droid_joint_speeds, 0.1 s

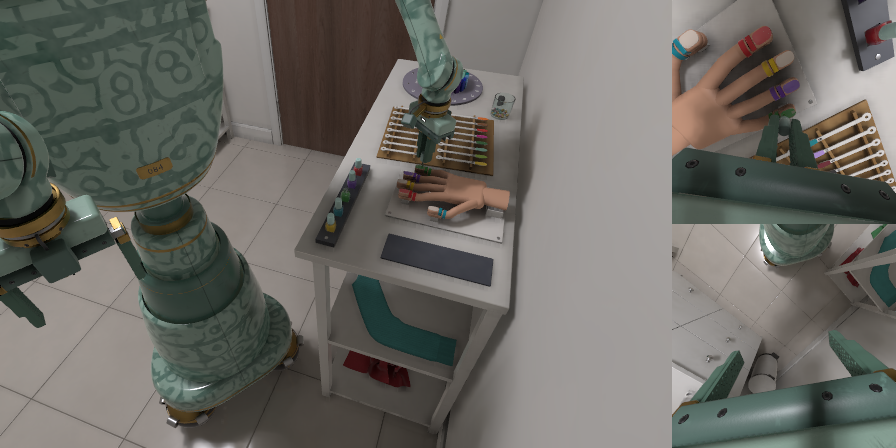R joints 102 40 -107 120 -117 91 -128, 380 -154 1059, 0 0 -100, 0 100 0, 110. L joints -17 92 -24 93 103 -53 102, 269 572 884, -1 1 -100, -99 10 1, 15. Torso joints 426. Base. Camera 800 -72 1486, -56 40 -72, 58 81 0

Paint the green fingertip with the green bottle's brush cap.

[0.00, 0.00, 0.00, 0.01, 0.00, 0.00, 0.01, 0.00, -0.02, 0.29, -0.21, 0.09, 0.21, 0.30, -0.15, 0.94, 0.000, 0.000, 0.000, 0.00]
